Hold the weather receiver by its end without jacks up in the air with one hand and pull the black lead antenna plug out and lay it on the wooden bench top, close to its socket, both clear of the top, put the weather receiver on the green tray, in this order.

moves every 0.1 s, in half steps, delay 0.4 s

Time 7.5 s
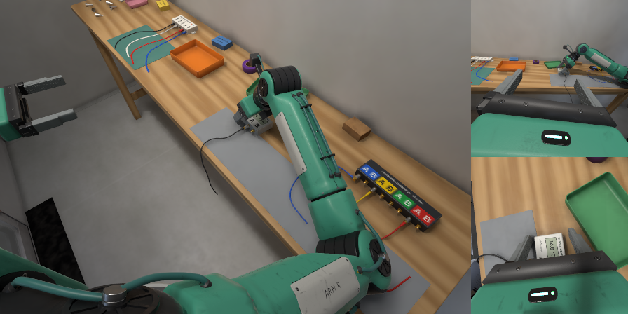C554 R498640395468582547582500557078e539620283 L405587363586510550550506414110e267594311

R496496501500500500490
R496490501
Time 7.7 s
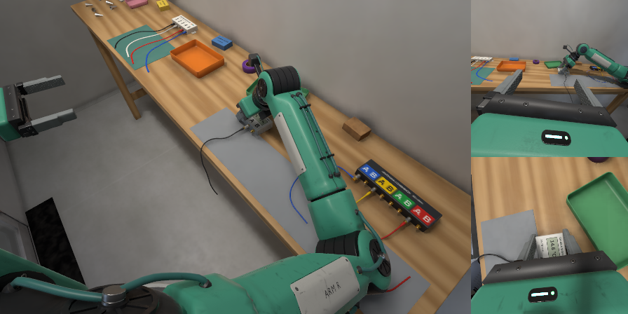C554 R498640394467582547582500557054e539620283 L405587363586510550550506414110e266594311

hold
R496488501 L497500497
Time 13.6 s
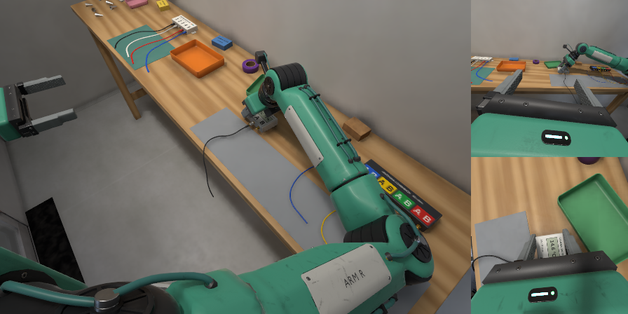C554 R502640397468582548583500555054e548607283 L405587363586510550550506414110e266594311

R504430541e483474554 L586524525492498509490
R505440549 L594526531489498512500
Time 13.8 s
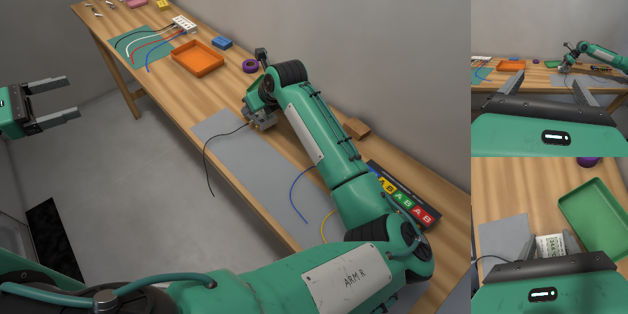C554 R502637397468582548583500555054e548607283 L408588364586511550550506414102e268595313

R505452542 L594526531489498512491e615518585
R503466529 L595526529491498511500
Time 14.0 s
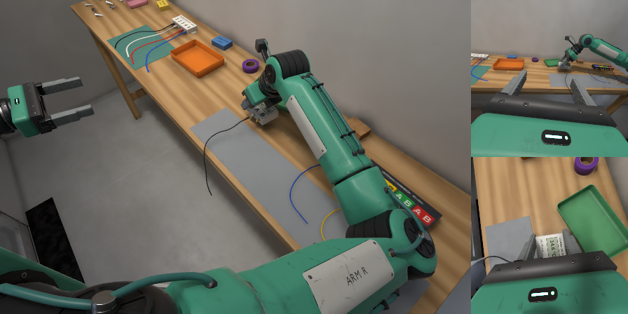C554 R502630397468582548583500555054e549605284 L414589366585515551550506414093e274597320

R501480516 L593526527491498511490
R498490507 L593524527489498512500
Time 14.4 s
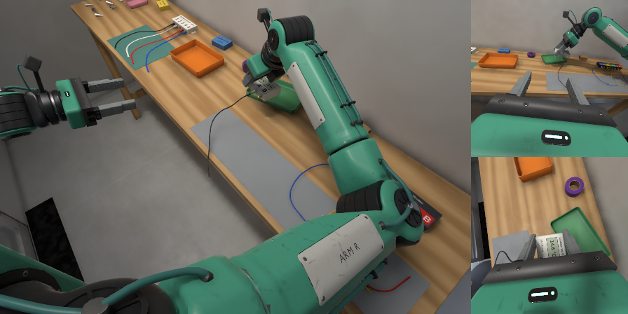C554 R504618408468582548583500556054e546599296 L438596373582526550551504414074e300603339

L591526530491496511490
L593526529489496512500
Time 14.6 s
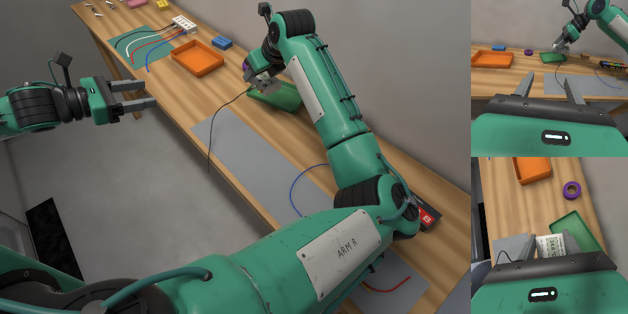C554 R504617409468582548583500556054e545599297 L448598376581532550551503414064e311602345

L591522530491498511491
L589524530490498509500
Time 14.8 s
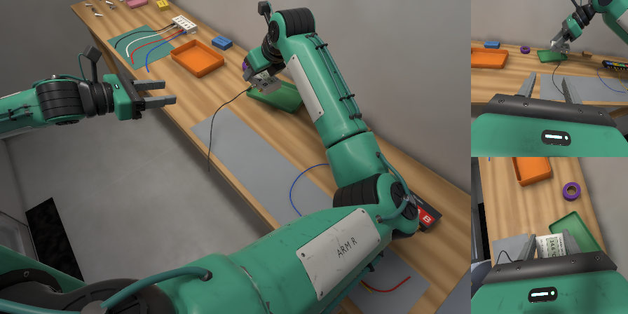C554 R504617409468582548583500555054e545599297 L459601379579537549552503415055e323601349

L587524529490498509494
L575520525492498509500e604482503
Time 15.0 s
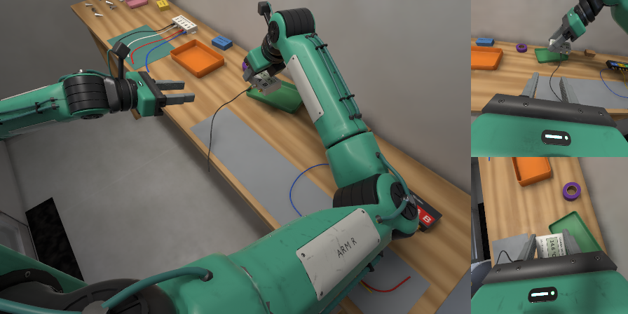C554 R504617409468582548583500555054e545599297 L469604382576542548553502415045e334600352

L560516519494498506500
L540510513495498504500
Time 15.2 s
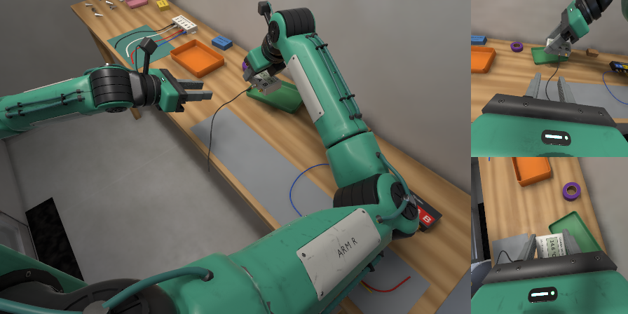C554 R504617409468582548583500555054e545599297 L477606385575546548553501415036e340598353

L521506508497498503500
L508502504
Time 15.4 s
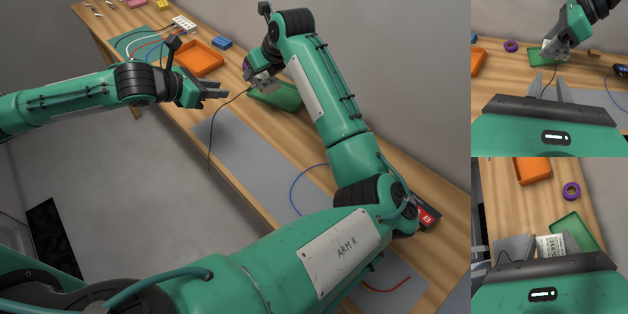C554 R504617409468582548583500555054e545599297 L487609387573550546553501415030e350596355

L500502500500500500497
L497500497500500500497
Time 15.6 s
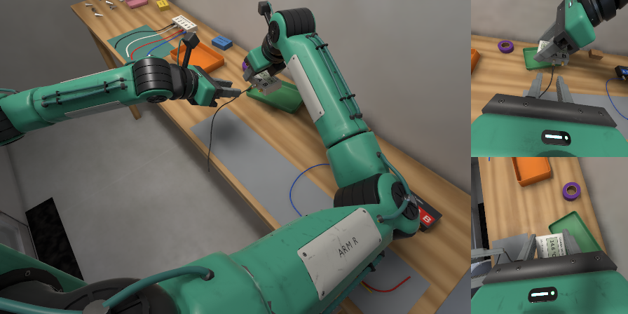C554 R504617409468582548583500555054e545598297 L494610389571554546554500416030e361594354

hold
hold
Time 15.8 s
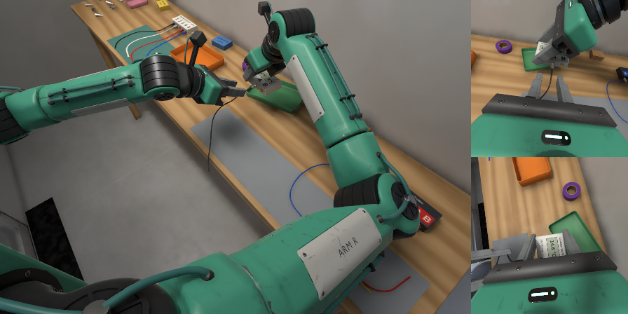C554 R504617409468582548583500555054e545599297 L495611390570555546554500416030e363593354

hold
hold
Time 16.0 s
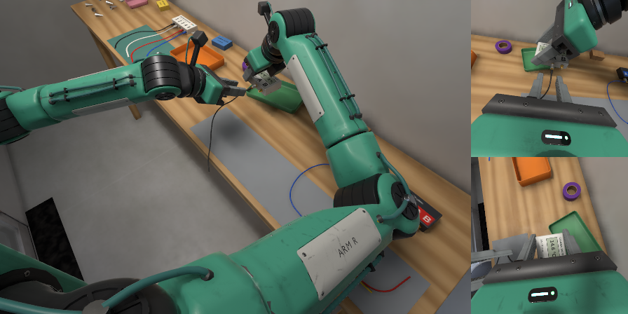C554 R504617409468582548583500555054e545599297 L495611390570555546554500416027e363593354

hold
L494500495
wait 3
L504500501
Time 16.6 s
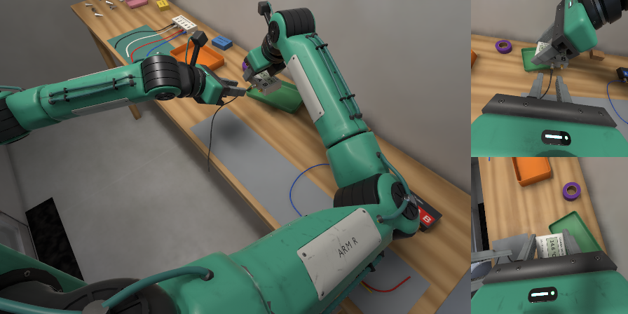C554 R504617409468582548583500555054e545598297 L495611390570555546554500416027e362593354

L511500503501502497493
L521502508
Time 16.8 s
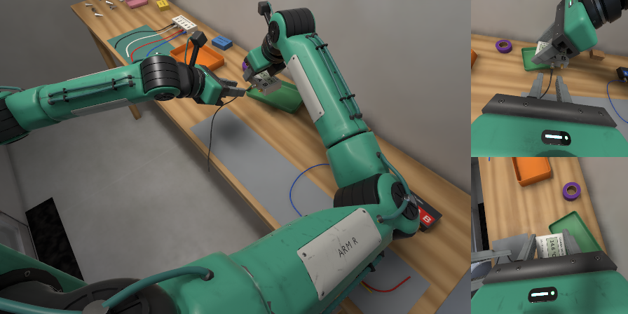C554 R504617409468582548583500555054e545599297 L495611390570555546555500416027e362593354

L529506512501502497500
L529508512
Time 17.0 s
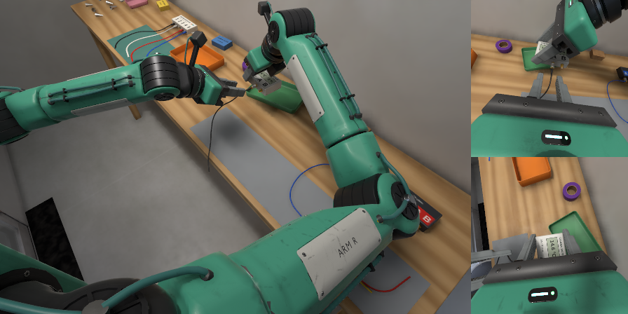C554 R504617409468582548583500555054e545599297 L495611390570555546555500416027e363593354

L523512512499500498500
L514512510
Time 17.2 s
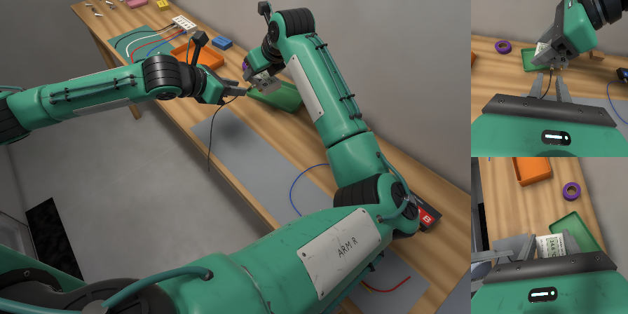C554 R504617409468582548583500555054e545599297 L497611391571554545554500416020e365593354

L510510505
hold
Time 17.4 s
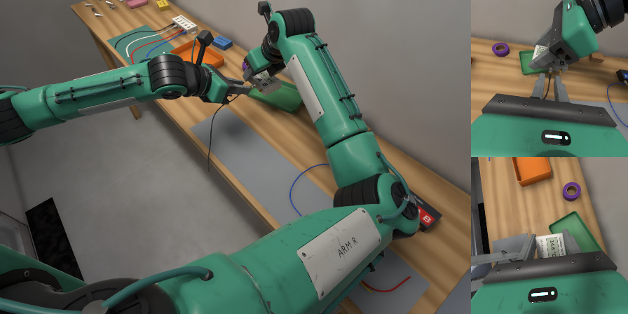C554 R504617409468582548583500555054e545598297 L499611392571553545554500416020e366592353

hold
hold
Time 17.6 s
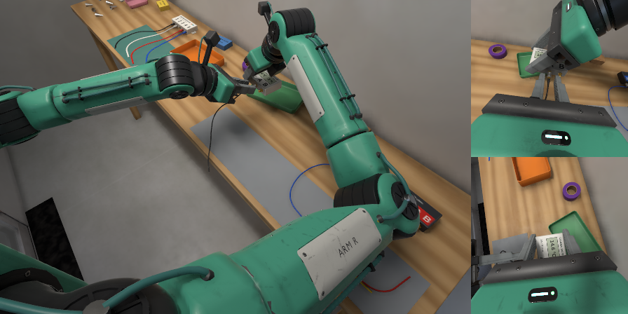C554 R504617409468582548583500555054e545598297 L503613394572553545554499416020e370592353

L497500497500500500480
hold
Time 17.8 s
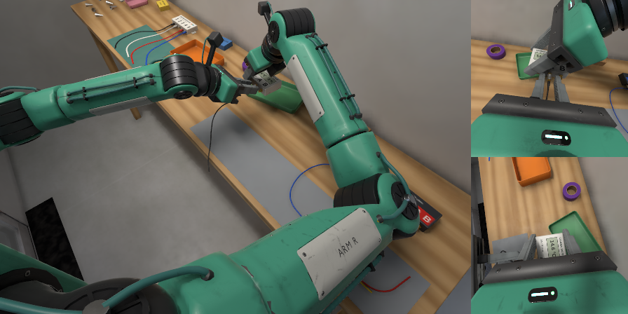C554 R504617409468582548583500555054e545598297 L504614394572553545553499415020e371592352

hold
hold
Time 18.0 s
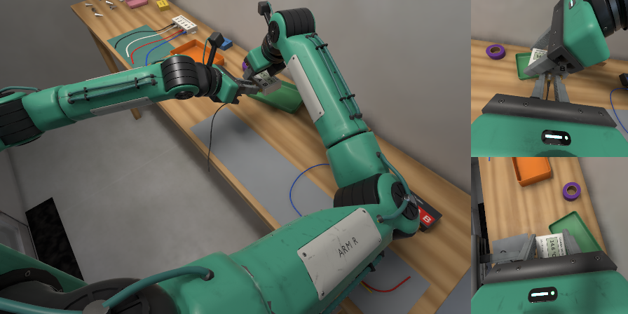C554 R504617409468582548583500555054e545598297 L504614394572553545554499416020e371592352

hold
hold
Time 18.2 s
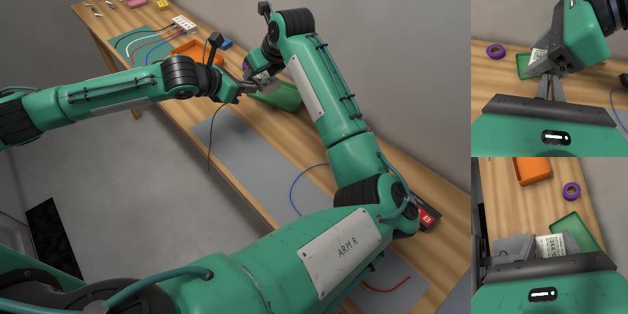C554 R504617409468582548583500556054e545598297 L504614394572553545554499416009e371592352

L494500495
L491500492
R497498499 L486500488
L481500485
L477500482
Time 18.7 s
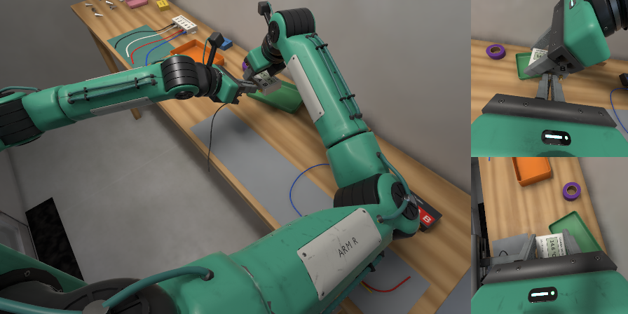C554 R504617409468582548583500556054e545599297 L504614394572553545554499416008e371592352

L475500481
L478500484
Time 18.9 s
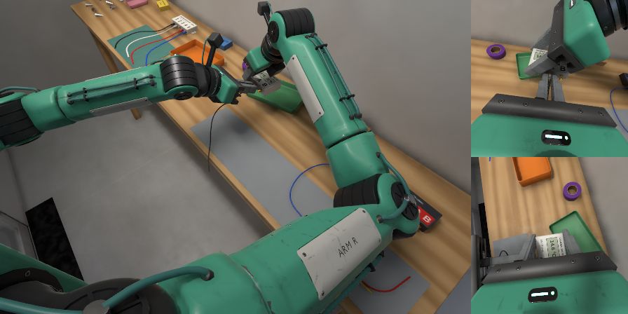C554 R504617409468582547583501555054e545599297 L503614394572553545554499416008e370593352

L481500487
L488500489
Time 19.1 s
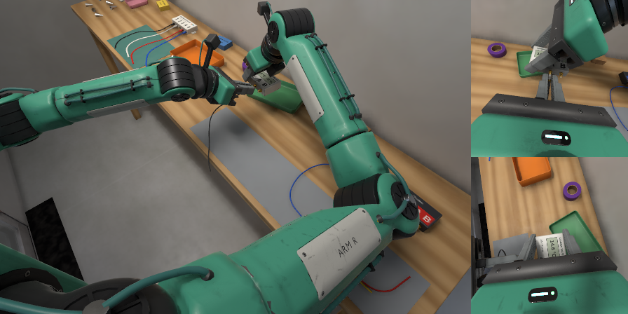C554 R504617409468582548583500555054e545599297 L501614393572553545554499416008e369593353

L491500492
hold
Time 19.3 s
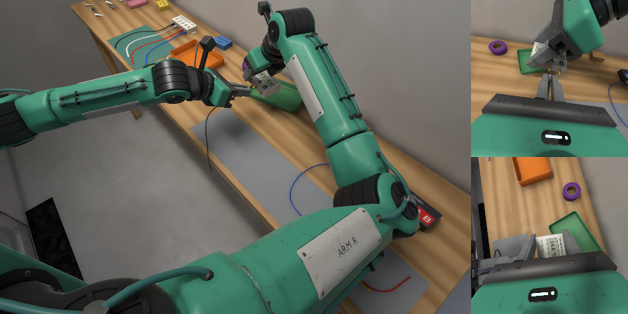C554 R504617409468582548583500556054e545598297 L499614391572553545554499416008e366594353

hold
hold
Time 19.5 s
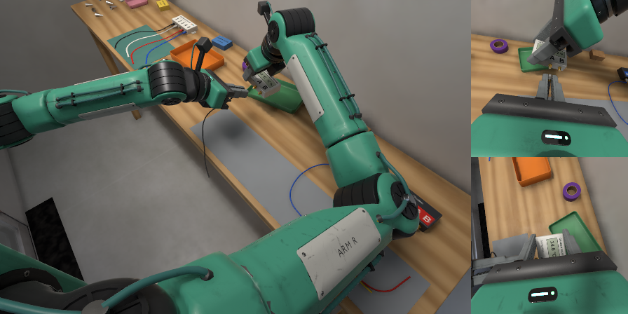C554 R504617409468582548583500555054e545598297 L498614390572553545554499416008e364595353

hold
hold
